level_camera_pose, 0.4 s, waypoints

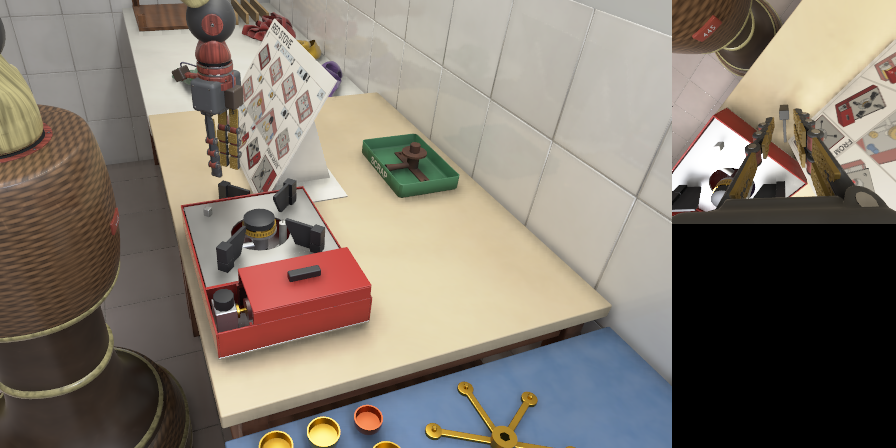R -197 537 939, 0 100 0, 41 0 91, 32. Base. Camera 632, 3 58 81, 100 -5 0
R451634485500600500541500591032 B500500500

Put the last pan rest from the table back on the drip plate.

R451646485500600500541500591032
